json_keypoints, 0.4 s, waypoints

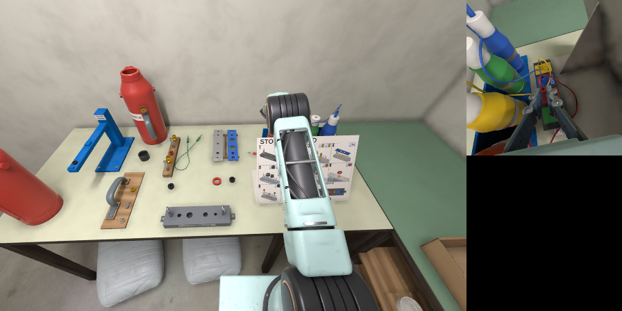R 683 -198 114, 3 -64 -77, -100 -5 0, 12. Base. Head 0 47. Camera 0 135 782, 68 0 -73, 0 -100 0
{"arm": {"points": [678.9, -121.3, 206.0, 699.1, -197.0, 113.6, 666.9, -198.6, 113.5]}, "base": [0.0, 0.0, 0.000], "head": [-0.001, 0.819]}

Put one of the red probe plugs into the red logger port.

{"arm": {"points": [678.8, -120.3, 193.4, 693.3, -196.4, 101.2, 673.3, -197.4, 101.0]}, "base": [0.0, -0.1, 0.000]}
